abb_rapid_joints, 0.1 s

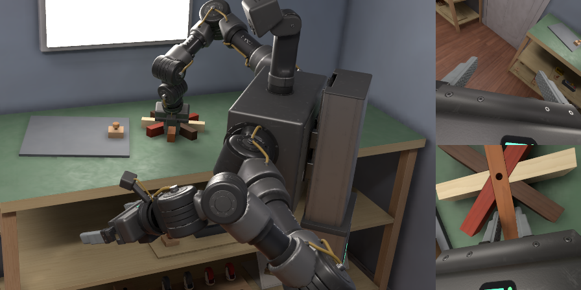R joints 114 39 -137 117 -76 -12 57, 477 -430 22, 13 -42 -90, -96 -29 0, 26. L joints 107 132 -62 130 -65 35 -86, 254 538 271, 81 -32 -50, -32 -94 10, 110. Torso joints 625. Base. Camera -223 1559 983, 23 -87 -43, -95 -29 8
T_ROB_R: MoveAbsJ [113.8,38.8,-136.7,117.3,-76.0,-11.8,56.6], vmax, fine, tool0;
T_ROB_R: g_MoveTo 25.9;
T_ROB_L: MoveAbsJ [106.5,132.3,-61.9,130.0,-65.3,35.4,-85.6], vmax, fine, tool0;
T_ROB_L: g_MoveTo 110.0;
Set_torso [625.2];
Set_base [0.0,0.0,0.0];

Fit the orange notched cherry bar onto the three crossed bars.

T_ROB_R: MoveAbsJ [113.6,38.7,-136.7,117.1,-76.0,-11.8,56.7], vmax, fine, tool0;
T_ROB_R: g_MoveTo 0.9;
